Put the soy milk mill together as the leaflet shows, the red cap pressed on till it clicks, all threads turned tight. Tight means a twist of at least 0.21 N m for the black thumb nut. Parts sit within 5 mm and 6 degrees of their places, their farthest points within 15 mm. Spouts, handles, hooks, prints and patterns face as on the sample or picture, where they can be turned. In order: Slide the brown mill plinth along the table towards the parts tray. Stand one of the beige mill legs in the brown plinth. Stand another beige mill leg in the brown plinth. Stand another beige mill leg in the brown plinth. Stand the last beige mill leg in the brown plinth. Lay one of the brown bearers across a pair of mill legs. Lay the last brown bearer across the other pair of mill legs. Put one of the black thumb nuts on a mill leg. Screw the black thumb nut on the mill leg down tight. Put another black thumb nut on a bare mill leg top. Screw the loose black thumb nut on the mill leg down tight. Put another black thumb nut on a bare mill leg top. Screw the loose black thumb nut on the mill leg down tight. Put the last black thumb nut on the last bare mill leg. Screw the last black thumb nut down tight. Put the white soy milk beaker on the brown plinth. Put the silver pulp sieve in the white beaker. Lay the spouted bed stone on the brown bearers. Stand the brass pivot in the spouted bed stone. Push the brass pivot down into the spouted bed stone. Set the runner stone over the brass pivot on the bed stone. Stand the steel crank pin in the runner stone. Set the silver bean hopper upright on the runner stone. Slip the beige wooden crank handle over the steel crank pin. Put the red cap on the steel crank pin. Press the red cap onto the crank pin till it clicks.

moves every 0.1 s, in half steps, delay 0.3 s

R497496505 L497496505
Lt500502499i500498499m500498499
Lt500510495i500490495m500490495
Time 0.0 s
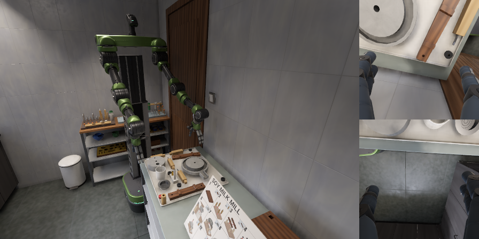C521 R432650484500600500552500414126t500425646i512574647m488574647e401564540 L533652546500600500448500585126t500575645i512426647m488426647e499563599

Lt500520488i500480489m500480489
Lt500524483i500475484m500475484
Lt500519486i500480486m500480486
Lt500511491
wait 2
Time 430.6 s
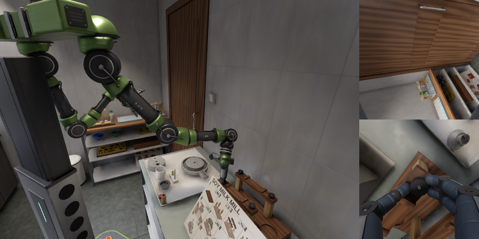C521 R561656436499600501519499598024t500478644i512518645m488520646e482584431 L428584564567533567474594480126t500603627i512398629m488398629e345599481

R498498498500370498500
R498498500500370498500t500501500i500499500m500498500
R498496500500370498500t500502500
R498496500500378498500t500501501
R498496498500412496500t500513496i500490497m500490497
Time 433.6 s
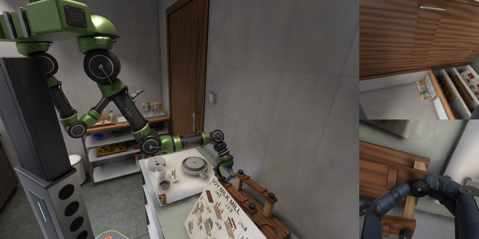C521 R561656436498600500412499547024t500478643i512518645m488520645e463594425 L428584564567533567474594480126t500603627i512398629m488398629e345599481

Rt500502500
hold
hold
Rt500496503i500503502m500503502
R496498500500506500500t500508499i500493499m500493499
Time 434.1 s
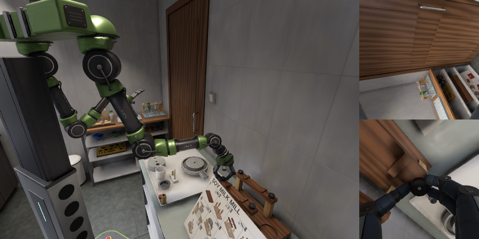C521 R561656436500600500402500520023t500478643i512518645m488519645e459596423 L428584564567533567474594480126t500603627i512398629m488398629e345599481

R496500500500542502500t500522491i500482493m500483494
R496500498500584502500t500534482i500473487m500473488
R498498498500616500500t500530484i500477489m500476489
R498498500500626498500t500528486i500478490m500475490
R498498500498630498500t500527487
R498498498498630500500i500478491
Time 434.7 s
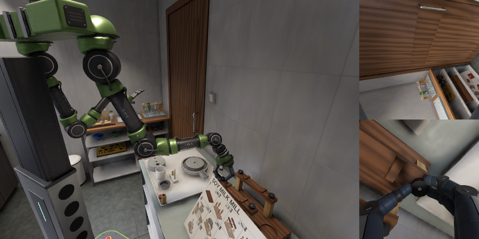C521 R561656436499600501416499555018t500481643i512515645m488518645e462595425 L428584564567533567474594480126t500603627i512398629m488398629e345599481

R498498498498630502500m500476490
R498498496498630502500t500526488i500479491
R496498498498630502500t500525488i500480491m500477490
R496498496498624502500t500519492i500485494m500483493
R494498496498590502500t500507498i500495499m500494499
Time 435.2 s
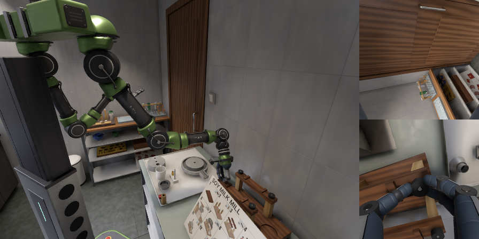C521 R561656436500600501496499600018t500481643i512515645m488518645e478587430 L428584564567533567474594480126t500603627i512398629m488398629e345599481

R494496496498546502500t500499500i500501500m500501500
R496496498500478502500t500498500i500502500m500502500
R496498498500422500500i500502500m500502500
R498498498500386500500
R496498498500374500500
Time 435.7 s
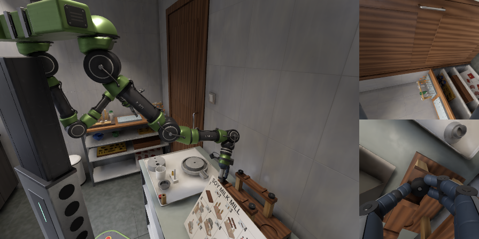C521 R561656436500600500544500590023t500479643i512518645m488520646e487580431 L428584564567533567474594480126t500603627i512398629m488398629e345599481

R498496500500372500500
R498498500500370500500
R498498500500370498500
R498498498500370498500t500498502i500505501m500502501
R498498500500370498500t500497503
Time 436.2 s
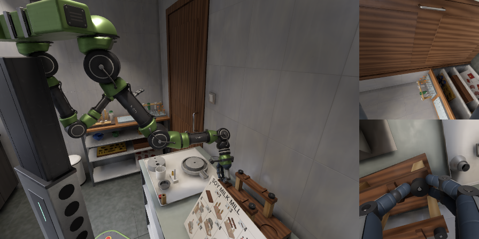C521 R561656436499600500463499593024t500478643i512518646m488521646e472590429 L428584564567533567474594480126t500603627i512398629m488398629e345599481

R498498500500378498500t500496502i500500501m500498501
R498496498500410496500t500511496i500489497m500490497
R498496498502456498500t500504500i500497500m500497500
R498498498502522498500t500512497i500493498m500493498
R498498498500578500500t500522491i500485494m500485494
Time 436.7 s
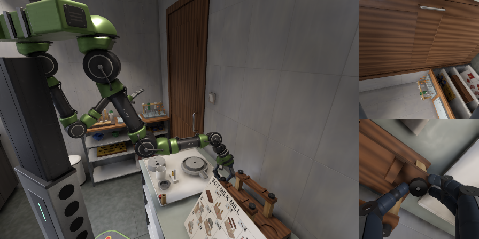C521 R561656436499600499404499528026t500476645i512519646m488520646e460596423 L428584564567533567474594480126t500603627i512398629m488398629e345599481

R496500498500614500500t500529485i500478490m500478490
R498498498498628500500t500523489i500482492m500481492
R498498498498630500500t500521491i500482493m500482493
R496498498498630500500t500519492i500483494m500483494
R496498498498630500500
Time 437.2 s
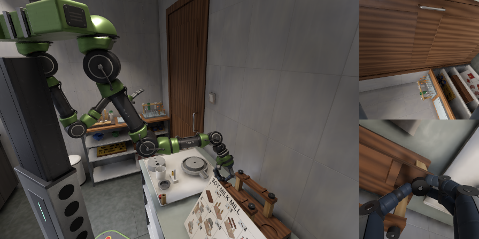C521 R561657436499600501428499569019t500481644i512518645m488518646e465594426 L428584564567533567474594480126t500603627i512398629m488398629e345599481

R496498498498630500500i500484494
R496498498498630502500t500518493m500484494
R496498498498622502500t500514495i500488496m500488496
R496496498498590502500t500505499i500496499m500496499
R496496498498544500500t500499500i500501500m500501500
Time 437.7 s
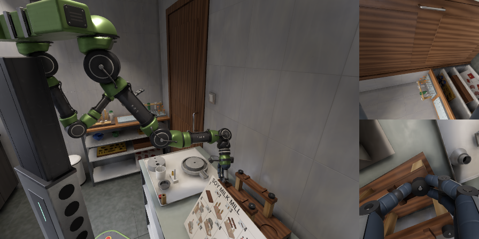C521 R561657436500600501516499599020t500481644i512517645m488518646e481584430 L428584564567533567474594480126t500603627i512398629m488398629e345599481

R496496498500478500500t500498500i500502500m500502500
R498498498500422500500t500497500i500503500m500502500
R498498498500386500500
R498498498500374500500
R498496498500372498500t500501500m500501500
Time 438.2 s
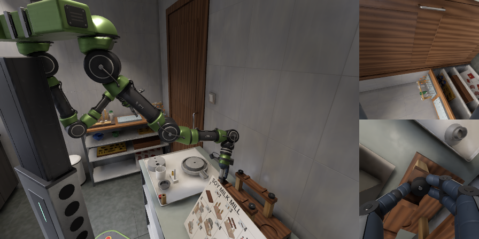C521 R561656436500600501536500593025t500478645i512520646m488520646e485582431 L428584564567533567474594480126t500603627i512398629m488398629e345599481

R498496498500370498500
R498496498500370498500t500501500i500501500m500501500
R498498498500370498500
R498498500500372498500
R498498500500378498500t500502501i500497501m500497501
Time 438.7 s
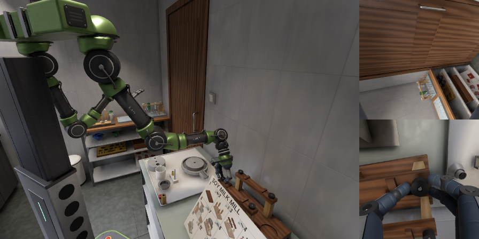C521 R561656436499600501445499584026t500478645i512521646m488522646e469592427 L428584564567533567474594480126t500603627i512398629m488398629e345599481

R500496500500410496500t500507498i500495499m500495499
R498496500500456498500t500520492i500486495m500485495
R498498498500522498500t500526487i500480492m500480492
R496498498500578500500t500522490i500482493m500483493
R496498500500614500500m500483494
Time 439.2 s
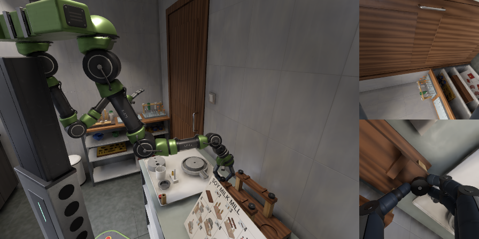C521 R561656436499600500403500523021t500481644i512519646m488519646e459596423 L428584564567533567474594480126t500603627i512398629m488398629e345599481

R496496500500628500500t500521491m500482494
R496498498498632500500
R496498498498632500500
R496498498498632500500
R496498498498632500500t500520492i500485495m500484494
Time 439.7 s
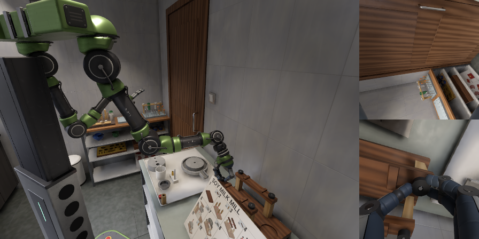C521 R561657436499600501450498586018t500482643i512517645m488518646e468592427 L428584564567533567474594480126t500603627i512398629m488398629e345599481

R496498498498634502500t500519492
R494498498498628502500t500515494i500488496m500489496
R492496498498596502500t500505498i500495498m500499500
R494494498496550502500t500499500i500501500m500503501
R496494498498490502500t500498500i500503500m500502500
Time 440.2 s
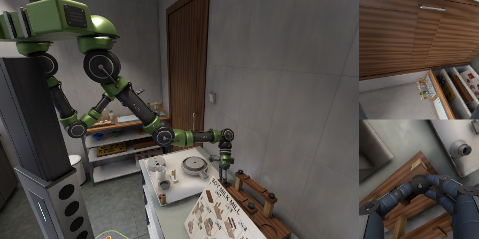C521 R561657436500600501540499592018t500482644i512517645m488517645e484582431 L428584564567533567474594480126t500603627i512398629m488398629e345599481

R498496498500444500500t500497500i500504500m500502500
R498496498500414500500
R496498498500404500500
R496496498500402500500
R498498498500408500500
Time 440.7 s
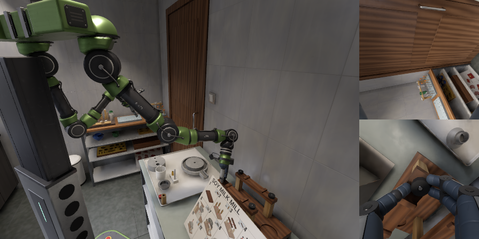C521 R561657436500600501528499596025t500479644i512521646m488521646e483583431 L428584564567533567474594480126t500603627i512398629m488398629e345599481

R498496498500436498500
R498498498500466498500m500501500
hold
hold
hold
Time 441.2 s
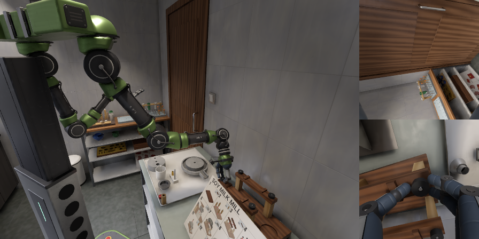C521 R561656435499600500471500596026t500478644i512521646m488522646e473589429 L428584564567533567474594480126t500603627i512398629m488398629e345599481

hold
Ri500501500m500501500
R498496500t500498501i500502501
Rt500497501
Ri500502501m500501500
R498498500t500498501
Ri500501500
Ri500501500m500501500
hold
Rt500505500i500495500m500495500
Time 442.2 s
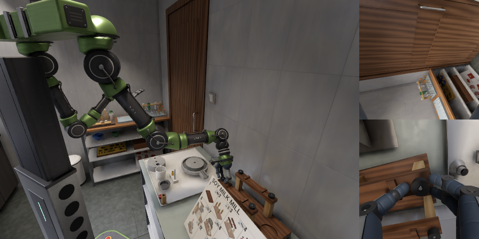C521 R561656436499600500471499596032t500475645i512524647m488524646e473589429 L428584564567533567474594480126t500603627i512398629m488398629e345599481

R498498500i500495500m500495500
Rt500505500i500495500
Rt500505500i500495500m500495500
Rt500507498i500495499m500495499
Rt500520491i500485494m500485494
Rt500531482i500476489m500476489
Rt500529484m500477490
R496496500500512500500t500529484i500477490m500476490
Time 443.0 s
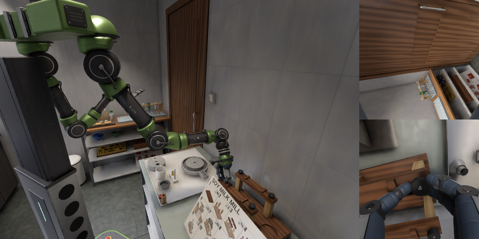C521 R561656436499600500470499596020t500481645i512518646m488519646e473589429 L428584564567533567474594480126t500603627i512398629m488398629e345599481

R496496502500534500500t500531483i500474488m500474488
R496496502498554500500t500532482m500473488
R496498502498566500500i500474488
R496498500498558500500
hold
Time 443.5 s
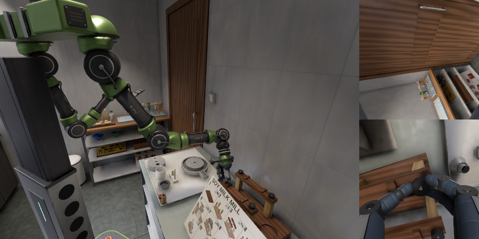C521 R561657436499600501484499599018t500482644i512517646m488518646e476588430 L428584564567533567474594480126t500603627i512398629m488398629e345599481

R498498498500516500500t500529484i500482492m500470487
Rt500528485i500485493m500471487
Rt500527486i500486493m500472487
Rt500526487i500487494m500472488
R498496496t500525487i500488494m500473488
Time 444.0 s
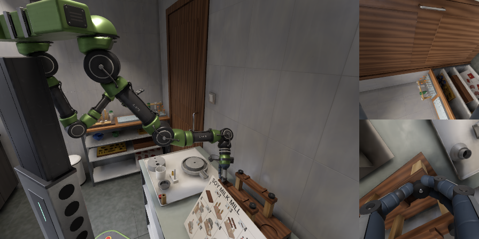C521 R561657436499600501510499600015t500484643i512511644m488520646e480585431 L428584564567533567474594480126t500603627i512398629m488398629e345599481

R494496496t500525488
R494496494t500513495i500494498m500486496
R494496494t500499500i500499500m500499500
Rt500498500i500501500m500501500
Rt500497500i500502500m500502500
Rt500497500i500503500m500503500
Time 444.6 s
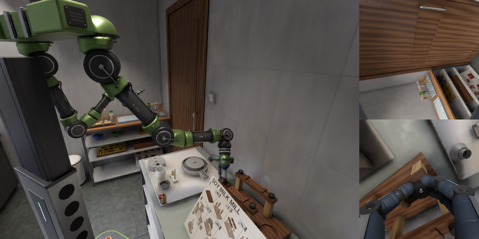C521 R560657436500600501510499600016t500484644i512512645m488521647e480585430 L428584564567533567474594480126t500603627i512398629m488398629e345599481

Rt500494501i500510500m500505500
Rt500494501i500512500m500504499
Rt500494501i500513501m500503499
Rt500496501i500508501m500500499
Ri500502501m500499500
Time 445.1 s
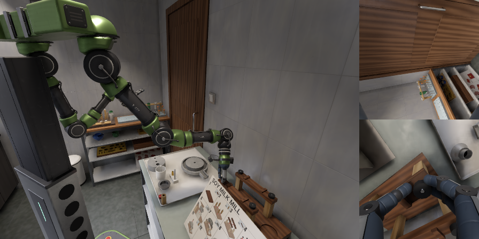C521 R560656435499600500510500599027t500478644i512519645m488527647e480585430 L428584564567533567474594480126t500603627i512398629m488398629e345599481

hold
Rt500499500i500498500
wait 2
R498482500
R496466502t500495500i500504500m500504500
R492458514504504496500t500487500i500513500m500513500
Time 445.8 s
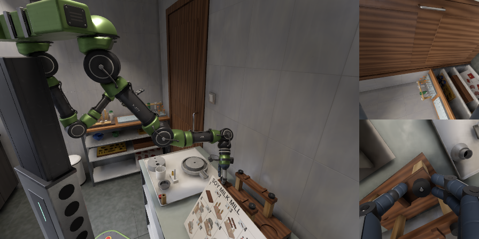C521 R560656435499600500510500599037t500473645i512527646m488527646e480585430 L428584564567533567474594480126t500603627i512398629m488398629e345599481

R487462530508510492500t500479500i500521500m500521500
R476472561517518485500t500481500i500520500m500520500
R465480587525528481500t500487500m500513500
R452488608533538479500
R440494616535544479500
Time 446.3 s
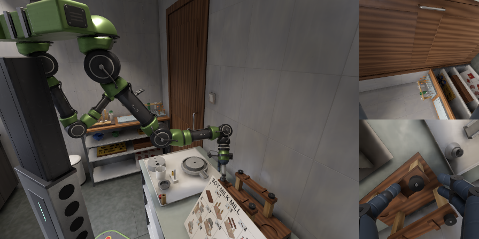C521 R559650440504600504515495599072t500455646i512544647m488544647e476587431 L428584564567533567474594480126t500603627i512398629m488398629e345599481

R428502617537550483500
R418506613538554487500
R408510605538558493500
R399512598536560499500
R389516586534562507500
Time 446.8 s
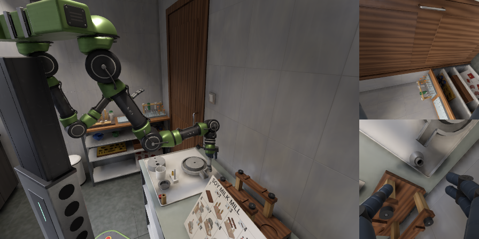C521 R545649467525593526546465582083t500449646i512550647m488550647e462594431 L428584564567533567474594480126t500603627i512398629m488398629e345599481

R381520574530564513500
R374522562527564519500
R370524551523562523500
R367524539519560529500
R365526529515558533500
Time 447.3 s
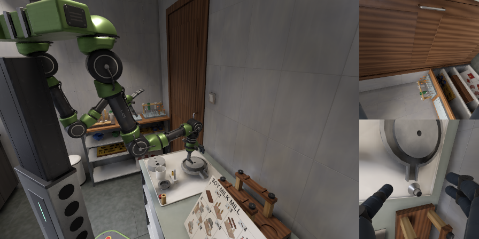C521 R524653483533589532575455548084t500449646i512550647m488550647e446599427 L428584564567533567474594480126t500603627i512398629m488398629e345599481

R363528519511554536500
R362532513507550538500
R364536505501548540500
R368540499499544540500
R380544494497538538500
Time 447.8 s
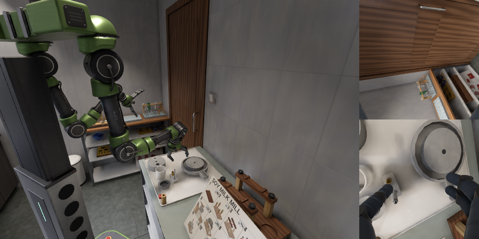C521 R495658490525593528596472507084t500449646i512550647m488550647e432601419 L428584564567533567474594480126t500603627i512398629m488398629e345599481

R398546492497530534500
R428544493497520524500
R456538494499512516500
R478526497
hold
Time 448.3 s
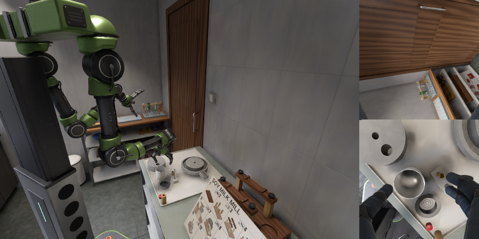C521 R470669489506598521598498480084t500449646i512550647m488550647e425601412 L428584564567533567474594480126t500603627i512398629m488398629e345599481

R498502498500500500500
hold
hold
hold
hold
R500500500
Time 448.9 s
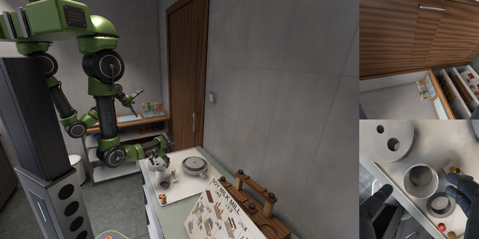C521 R468671489505598520598500478084t500449646i512550647m488550647e425601412 L428584564567533567474594480126t500603627i512398629m488398629e345599481

hold
hold
R500498498
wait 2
R500510498500502500500
R500524498500504500500
R500540498
R500548498500504500500
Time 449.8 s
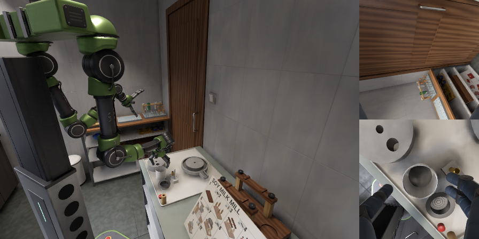C521 R469671489505598520598500478084t500449646i512550647m488550647e425601412 L428584564567533567474594480126t500603627i512398629m488398629e345599481

R500546498
R498536498
R498522498
hold
hold
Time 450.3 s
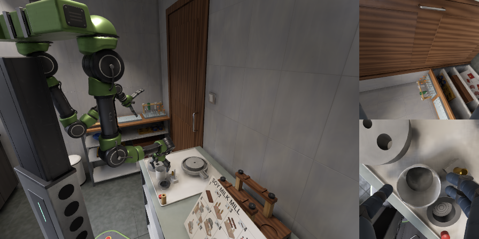C521 R469681489505598520597500476084t500449646i512550647m488550647e426601413 L428584564567533567474594480126t500603627i512398629m488398629e345599481

Rt500504500i500496500m500496500
Rt500506500i500495500m500495500
Rt500505500i500496500m500496500
Ri500497500m500497500
Rt500505500i500495500m500495500
Rt500505500i500495500m500495500
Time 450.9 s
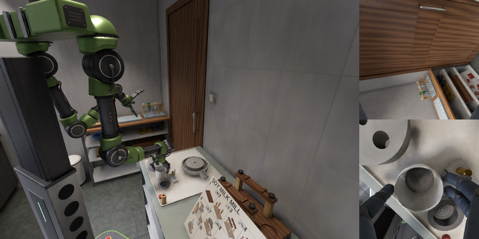C521 R469682489505598520597500476075t500454646i512546647m488546647e426601413 L428584564567533567474594480126t500603627i512398629m488398629e345599481

Rt500505500i500495500m500495500
Ri500498500m500498500
Rt500509499i500494500m500493500
Rt500515498i500490499m500489499
Rt500515498i500489499m500488499
Rt500517497i500487498m500486498
Ri500486498m500485498
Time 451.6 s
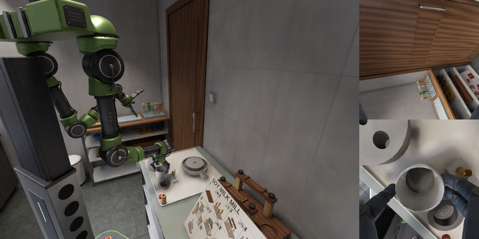C521 R469682489505598520597500476065t500459645i512541647m488541647e426601413 L428584564567533567474594480126t500603627i512398629m488398629e345599481

hold
Rt500515498i500487499
hold
R498496498t500514499i500488499m500487499
R498482498
R500464498
R504436498500502500500t500515498
R514412496500506500500
R532392489500514500500
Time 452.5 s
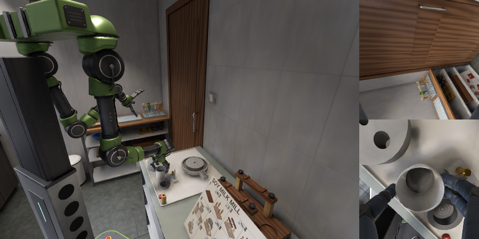C521 R469680489505598520597500476064t500459645i512540647m488541647e426601413 L428584564567533567474594480126t500603627i512398629m488398629e345599481

R551384482500524500500
R573390473500534500500
R589402467500540500500
R601416462500544500500
R607428458500548500500
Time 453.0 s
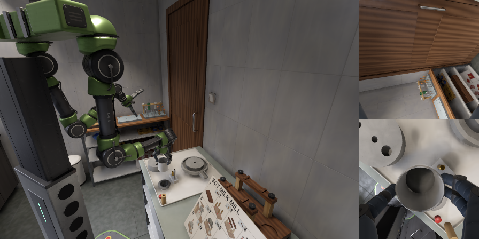C521 R477659486507598520593500464064t500459645i512540647m488541647e424601412 L428584564567533567474594480126t500603627i512398629m488398629e345599481

R606440454500548500500
R606448452500550498500
R604456448498548498500
R604460446498550498500
R604464442498548500500
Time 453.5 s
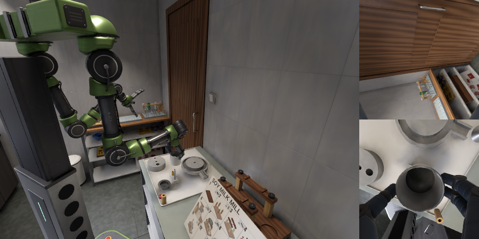C521 R499644477513598517576501435064t500459645i512540647m488541647e430601417 L428584564567533567474594480126t500603627i512398629m488398629e345599481

R604468440500548500500
R604472438500548498500
R602476436500548498500
R600476434500550498500
R598478433500550500500
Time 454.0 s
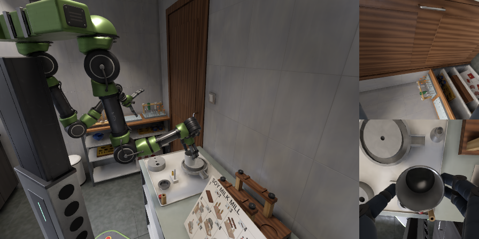C521 R523637465517598510547501412064t500459645i512540647m488541647e440600420 L428584564567533567474594480126t500603627i512398629m488398629e345599481

R596480429500550498500
R595484427498548498500
R593486425498548498500
R593486423498548500500
R591488421500548500500
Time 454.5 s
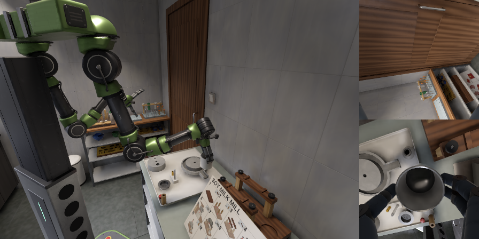C521 R544633450520598503512501401064t500459645i512540647m488541647e452598420 L428584564567533567474594480126t500603627i512398629m488398629e345599481

R591488419500548498500
R589490417500548498500
R587492415500548498500
R583494413500548498500
R583496411498550498500
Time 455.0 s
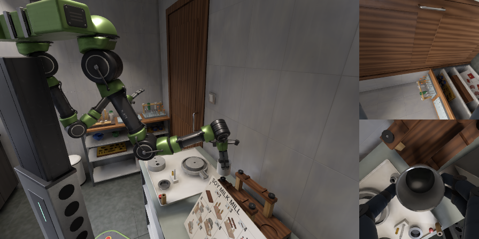C521 R565631433520598496477500403064t500459645i512540647m488541647e465594417 L428584564567533567474594480126t500603627i512398629m488398629e345599481

R581496411498550498500
R579496409498548498500
R577498407500548498500
R575500405500548498500
R573504403500548500500
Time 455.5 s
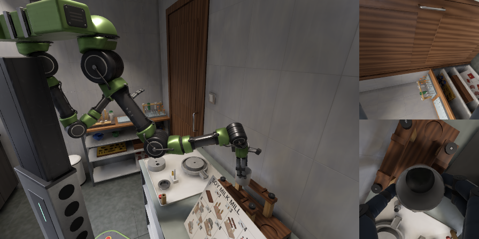C521 R584631414517598489443500418064t500459645i512540647m488541647e479587413 L428584564567533567474594480126t500603627i512398629m488398629e345599481

R571506403500548500500
R563508408500546498500
R555508418498540498500
R540510437498530498500
R527510457498520498500
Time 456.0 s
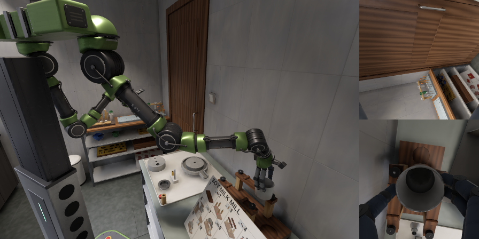C521 R600633394511598484418500443064t500459645i512540647m488541647e493575406 L428584564567533567474594480126t500603627i512398629m488398629e345599481

hold
hold
R496496498
hold
hold
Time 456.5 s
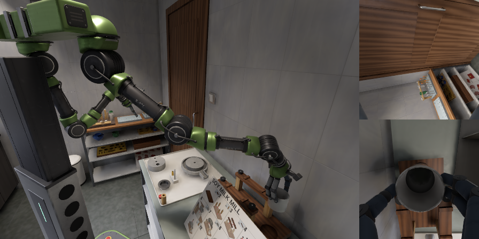C521 R606635385509598482410500456064t500459645i512540647m488541647e500567403 L428584564567533567474594480126t500603627i512398629m488398629e345599481

hold
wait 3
R494494500
hold
hold
hold
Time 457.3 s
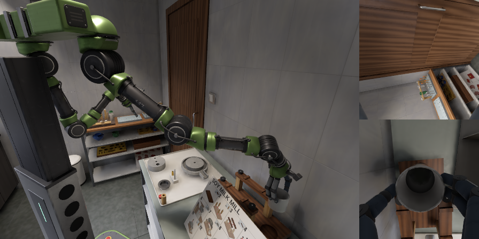C521 R606635385510598482410500455064t500459645i512540647m488541647e500568403 L428584564567533567474594480126t500603627i512398629m488398629e345599481

R496498500 L496500498
R496504500e506500500 L496506498e502506500
R496514500e506512500 L496518498e502518500
R496530498e506528500 L496534500e502534502
R498544498e506540500 L496548500e500546500
R498558498e508544500 L498560500e498552498
